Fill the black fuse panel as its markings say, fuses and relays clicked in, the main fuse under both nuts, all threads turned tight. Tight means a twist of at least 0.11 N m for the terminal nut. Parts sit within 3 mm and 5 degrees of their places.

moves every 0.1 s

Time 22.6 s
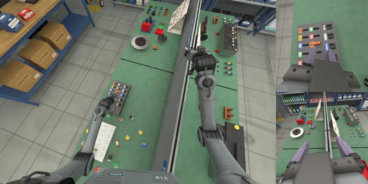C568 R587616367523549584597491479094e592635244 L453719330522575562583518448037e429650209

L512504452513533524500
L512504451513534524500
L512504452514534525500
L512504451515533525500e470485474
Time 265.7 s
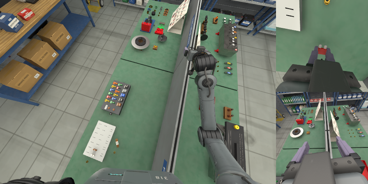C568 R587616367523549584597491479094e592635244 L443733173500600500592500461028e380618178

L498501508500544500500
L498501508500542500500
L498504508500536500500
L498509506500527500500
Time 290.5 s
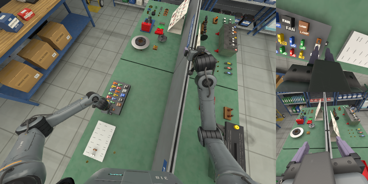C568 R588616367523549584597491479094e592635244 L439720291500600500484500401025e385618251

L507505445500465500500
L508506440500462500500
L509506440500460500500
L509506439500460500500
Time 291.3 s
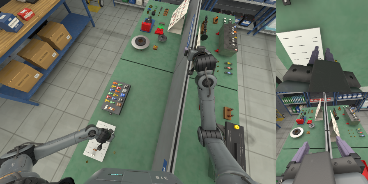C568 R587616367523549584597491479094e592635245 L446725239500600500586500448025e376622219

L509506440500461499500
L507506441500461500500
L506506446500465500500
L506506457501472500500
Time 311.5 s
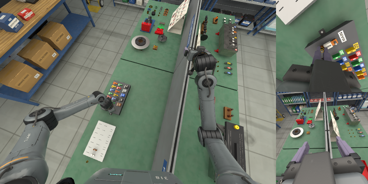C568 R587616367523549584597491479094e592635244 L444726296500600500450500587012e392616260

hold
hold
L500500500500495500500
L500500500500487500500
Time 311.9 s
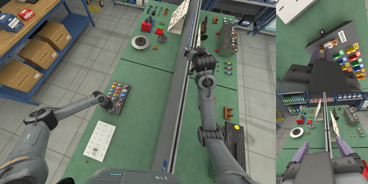C568 R587616367523549584597491479094e592635244 L444725296500600500448500585022e392616260

L500500500500473500500
L500500500500457500500
L501500500500448500500
L500500500500445500500
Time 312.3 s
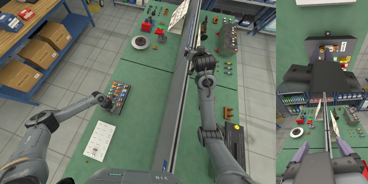C568 R587616367523549584597491479094e592635244 L444725296500600500414500551022e392620257

L500500500500444500500
L500500500500444500500
L500500500500444500500
L500500500500444500500
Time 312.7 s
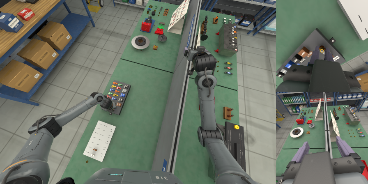C568 R587616367523549584597491479094e592635244 L444725296500600500408501460022e393625251

L500500500500444500500
L500500500500444500500e507515484
L500500500500444500500
L500501499500444500500
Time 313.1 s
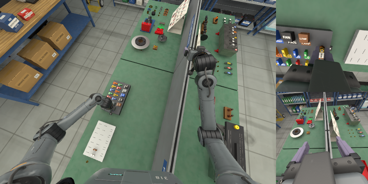C568 R588616367523549584597491479094e592635244 L444725296500600500470501405022e395631244

L500500500500444500500
L500500500499444500500
L501500500500444500500
L501500500500444500500
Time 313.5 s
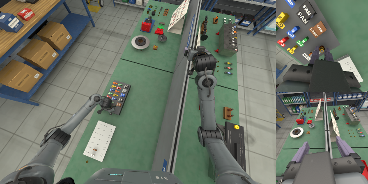C568 R587616367523549584597491479094e592635244 L444725296500600500552500415022e400636238

L500500500500444500500
L500500501500444500500
L500500500500444500500
L500500500500444500500
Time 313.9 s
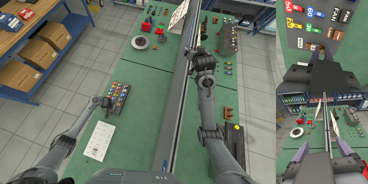C568 R587616367523549584597491479094e592635244 L444725296500600500596500473022e408642230

L500500500500445500500
L501500500500445500500
L501500500500444500500
L500500500500444500500
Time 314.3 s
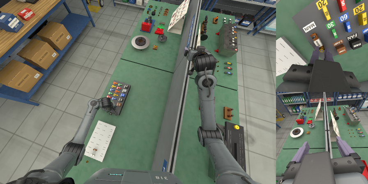C568 R587616367523549584597491479094e592635244 L444725296501600500584500555022e419648221

L499500500500445500500
L500500500500445501500
L500500500500445501500
L500500501501445500500
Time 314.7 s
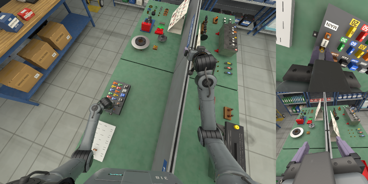C568 R587616367523549584597491479094e592635244 L444725296501600499503501600022e430650213

L500500500501453500500
L500500500500467501500
L500500501500481501500
hold
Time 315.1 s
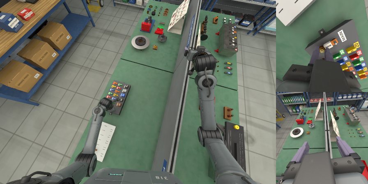C568 R587616367523549584597491479094e592635244 L444725296500600500453500588022e434650210

L500500500500499500500
hold
hold
L500499500501500500478
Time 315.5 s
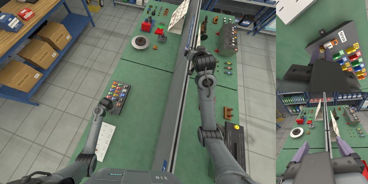C568 R587616367523549584597491479094e592635244 L444725296500600500450500587022e434651210

hold
L500500500
hold
hold
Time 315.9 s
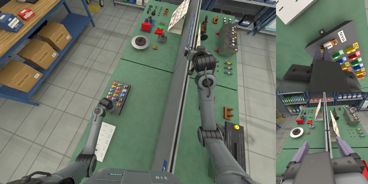C568 R587616367523549584597491479094e592635244 L444725296500600501450500587012e434651209

hold
L501501500500505500500
L501501500500514500500
L501501500500528500500e491499507
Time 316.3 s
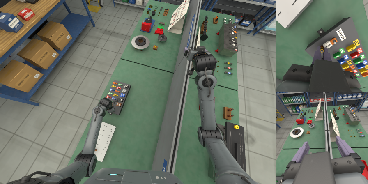C568 R587616367523549584597491479094e592635244 L444725296500600501463500593012e434650210

L501501500500543500500
L501501500500553500500
L501501500500556501500e480497516
L501501500500556501500
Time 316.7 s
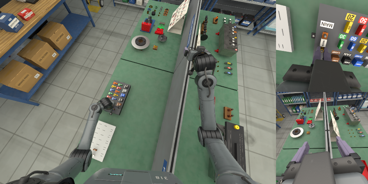C568 R587616367523549584597491479094e592635244 L444725296500600500540500592012e427650215

L501501500500556500500
L501501500501557500500e471491521
L501501500501557500500
L501501500500556500500
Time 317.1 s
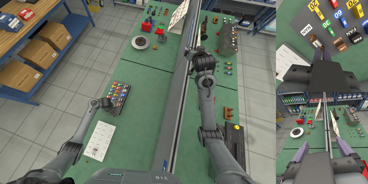C568 R587617367523549584597491479094e592635244 L444725296500600500595500530012e416646224

L501501500500556500500
L501501500500556500500
L501501500500556500500
L501501500500555500500
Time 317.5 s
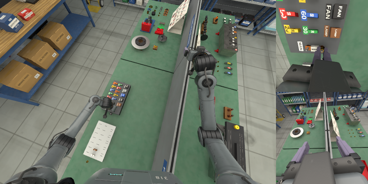C568 R587617367523549584597491479094e592635244 L444725296500600500585500447012e405641233

L500501500501555500500
L500501500501556500500
L500501500500556500500
L500501500500556501500
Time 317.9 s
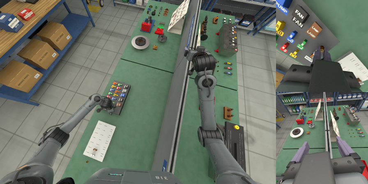C568 R587617367523549584597491479094e592635244 L444726296501600500517500401012e398634240

L500501500501555500500
L500501500500555500500
L500501500500556500500
L500501500501556500500
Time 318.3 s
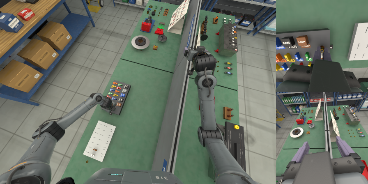C568 R587616367523549584597491479094e592635244 L444726296501600500437500422012e394628247

L500501500501556500500
L500501500501556500500
L500501500501556500500
L500501500501556500500
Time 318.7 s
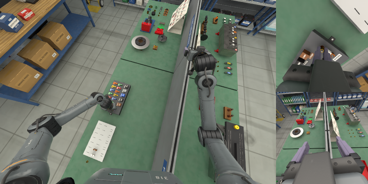C568 R587616367523549584597491479094e592635244 L444726296501600500401501486012e392623253

L501501500501556501500
L501501500501556501500
L501501500500556500500
L501501500500548500500
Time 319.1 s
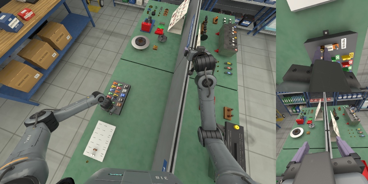C568 R587616367523549584597491479094e592635244 L444726296500600500430500572012e392618258

L501501500500534500500
L501501500500520500500
hold
hold
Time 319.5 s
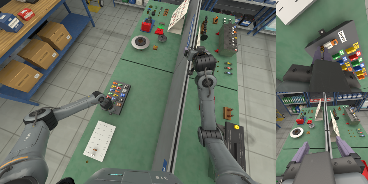C568 R587616367523549584597491479094e592635244 L444726296500600500450500587012e392616261

hold
L501500500500500500510
hold
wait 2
L500500501
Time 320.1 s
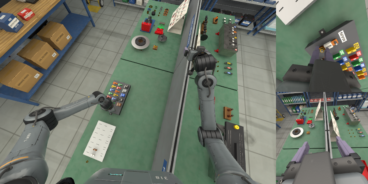C568 R587616367523549584597491479094e592635244 L444726296500600500451500587022e392616261

hold
L500500500500495500500
L501500500500486500500
L501500500500473500500
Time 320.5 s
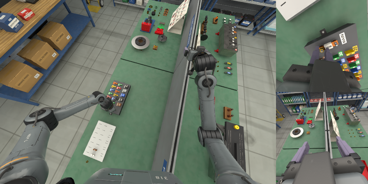C568 R587616367523549584597491479094e592635244 L444726296500600500438500578022e392617260

L500500500500457500500
L499500500500447500500
L500500500500444500500
L500500500500444500500
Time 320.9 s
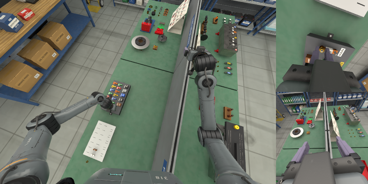C568 R587616367523549584597491479094e592635244 L444726296500600500401500511022e392621255

L500501500500444500500
L500501499500444500500
L501500500500444500500
L500500500500445500500
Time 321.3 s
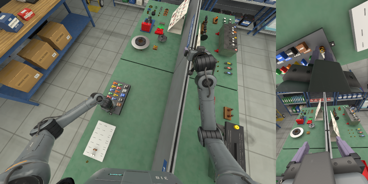C568 R587616367523549584597491479094e592635244 L444726296500600500419500441022e393626250

L499500500500444500500
L500500500500444500500
L501500500500444500500
L500500500500444500500
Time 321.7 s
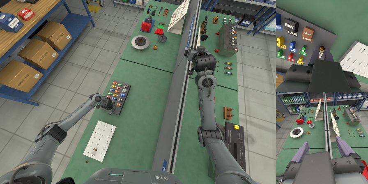C568 R587616367523549584597491479094e592635244 L444726296500600500502500400022e396631244

L500500500500444500500
L500500500500444500500e513515482
L501501500500444500500
L500501500500444500500
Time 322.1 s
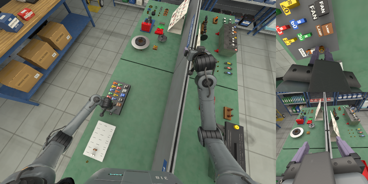C568 R587617367523549584597491479094e592635244 L444726296500600500577500436022e401638236

L500500500500445500500
L500500500500445500500
L501500500500444500500
L500500500500444500500
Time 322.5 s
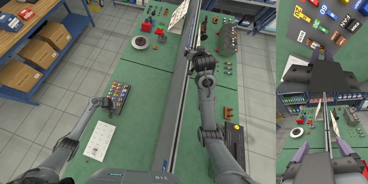C568 R587617367523549584597491479094e592635244 L444726296500600500599500515022e410644228

L500500500500444500500
L500500500500444500500
L501500501500445500500
L500500500500445500500
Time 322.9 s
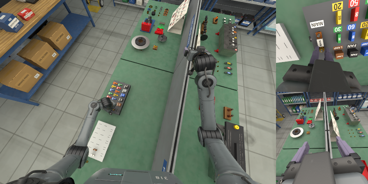C568 R587617367523549584597491479094e592635244 L444726296501600499554500584022e422649219

L500500500501444501500
L500500500500445501500
L500499501500445500500
L500499501501453500500e509501491
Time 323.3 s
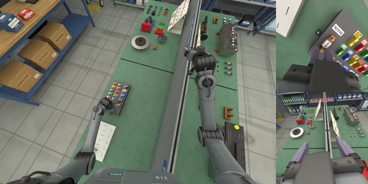C568 R588616367523549584597491479094e592635244 L444726296501600500473501596022e432650212

L500500500501467501500
L499500500500481501500
L501500500500493500500
hold
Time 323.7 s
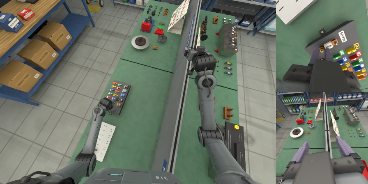C568 R587616367523549584597491479094e592635244 L444726296500600500450500587022e433650210

hold
hold
L500500501500500500478
hold
hold
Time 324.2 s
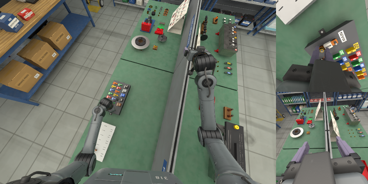C568 R587616367523549584597491479094e592635244 L444726296500600500450500587022e433650210

hold
hold
hold
hold
hold
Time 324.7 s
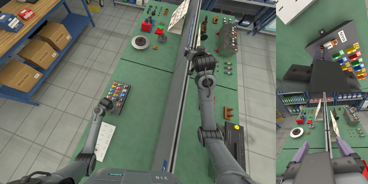C568 R587617367523549584597491479094e592635244 L444726296500600500450500587012e433650210

L500500500500505500500
L500500500500514500500
L500500500500527500500
L500500500500542500500
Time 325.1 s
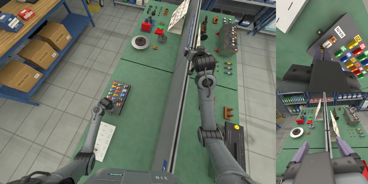C568 R587617367523549584597491479094e592635244 L444726296500600500471500596012e432650211

L500500500501552500500e483498512
L500500500501556500500
L500500500500557500500
L500500500501556501500e473493520
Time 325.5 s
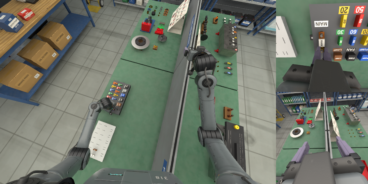C568 R587616367523549584597491479094e592635244 L444726296501600500550500587012e425649217

L500500501501556501500
L500500501500556500500
L500500501500556500500
L500500501501556500500
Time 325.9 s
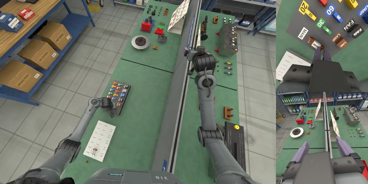C568 R587616367523549584597491479094e592635244 L444726296500600500600500509012e412645226

L501500501501556500500
L501500501501556500500
L501500501501556500500
L501500501501556500500
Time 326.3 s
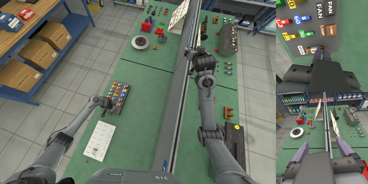C568 R587616367523549584597491479094e592635244 L444726296501600500572500431012e403639235

L501500500501556500500
L501500500501556500500
L501500500500556500500
L501500500500556501500
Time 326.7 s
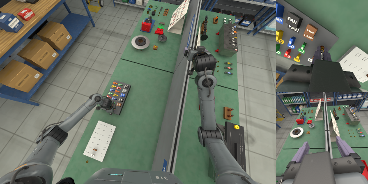C568 R587616367523549584597491479094e592635244 L444726296500600500496500400012e397633242

L501500500501556501500
L501500500500556500500
L501500500500555500500
L501500500500555500500
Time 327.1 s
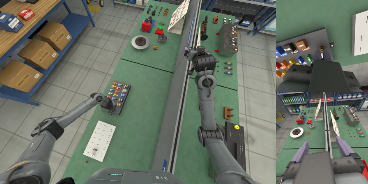C568 R587616367523549584597491479094e592635244 L444726296500600500422500437012e394627249

L501500500500556500500
L501500500500556500500
L501500499500556500500
L501500499500556500500
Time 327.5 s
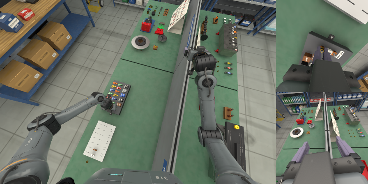C568 R587616367523549584597491479094e592635244 L444726296500600500402500517012e392622255

L501500499500556500500
L500500500500556500500
L500500500500548500500
L500500500500534500500
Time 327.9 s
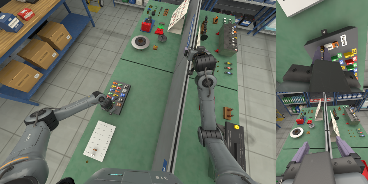C568 R587616367523549584597491479094e592635244 L444726296500600500439500580012e392617260

L500500500500521500500
hold
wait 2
L500500500500501500512
hold
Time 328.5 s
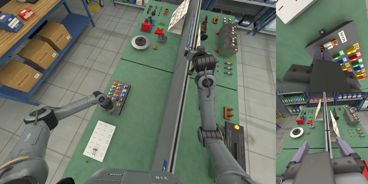C568 R587616367523549584597491479094e592635244 L444726296500600500449500586012e392616261

hold
hold
hold
hold
L500497500
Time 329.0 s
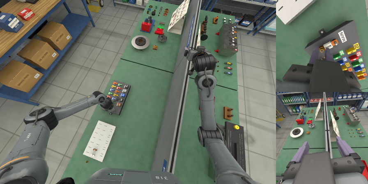C568 R587616367523549584597491479094e592635244 L444726296500600500450500587024e392616261

L500492500
L500484500
L500477499
L498479495500497500500
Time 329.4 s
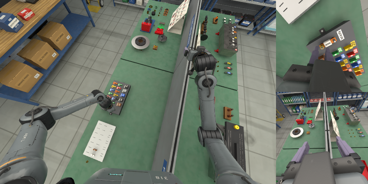C568 R587616367523549584597491479094e592635244 L444719296500600500450500587024e389613261

L494489488500492500500
L489498475500485500500
L482503461500476500500
L477506451500470500500
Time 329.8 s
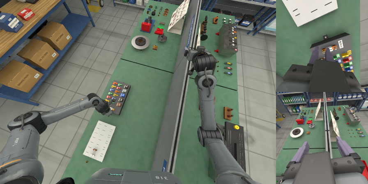C568 R588616367523549584597491479094e592635244 L441717288500600501436500577024e381612254

L476507446500467500500
L476506445500466499500
L475506445500466499500
L474506445499466500500
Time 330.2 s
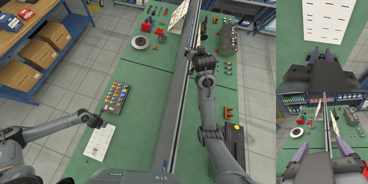C568 R588616367523549584597491479094e592635244 L430719265500600501407500536024e369607237

L475506445499466500500
L476506445500466500500
L475506445500466500500
L475506445500466500500
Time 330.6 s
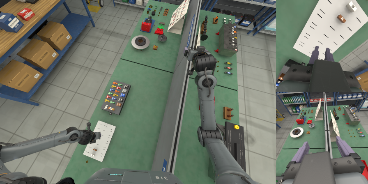C568 R587616367523549584597491479094e592635244 L418722237500600500403500478024e362599223

L475506445500466500500
L475506445500466500500
L475506445501466500500
L475506446501466500500
